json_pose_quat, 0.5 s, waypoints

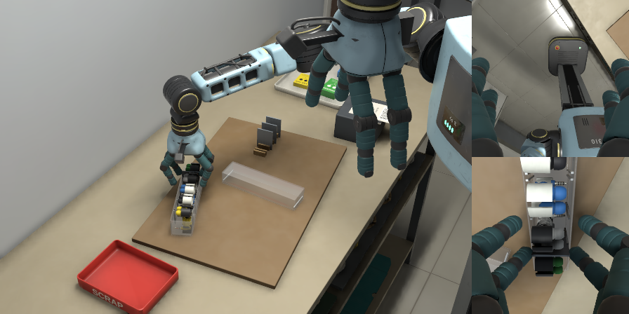R 498 -437 76, -2 1 -100, 91 -42 -2, 52, tips 19 -34 131, 19 34 131, -19 28 131, -19 -27 131. L 463 196 634, 0 0 -100, 0 -100 0, 112, tips 19 66 131, 19 -66 131, -19 -66 131, -19 66 131. Base. Camera 766 705 1040, -25 -75 -61, -95 32 0
{"right": {"position": [0.498, -0.437, 0.076], "rotation": [0.009, -0.842, -0.540, 0.007], "gripper": 0.052, "thumb": [0.019, -0.034, 0.131], "index": [0.019, 0.034, 0.131], "middle": [-0.019, 0.028, 0.131], "ring": [-0.019, -0.027, 0.131]}, "left": {"position": [0.463, 0.196, 0.634], "rotation": [0.001, -1.000, 0.000, 0.000], "gripper": 0.112, "thumb": [0.019, 0.066, 0.131], "index": [0.019, -0.066, 0.131], "middle": [-0.019, -0.066, 0.131], "ring": [-0.019, 0.066, 0.131]}, "base": [0.000, 0.000, 0.000]}

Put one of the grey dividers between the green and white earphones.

{"right": {"position": [0.497, -0.437, 0.077], "rotation": [0.008, -0.842, -0.540, 0.006], "gripper": 0.054, "thumb": [0.019, -0.035, 0.131], "index": [0.019, 0.035, 0.131], "middle": [-0.019, 0.029, 0.131], "ring": [-0.019, -0.028, 0.131]}, "left": {"position": [0.463, 0.197, 0.634]}}
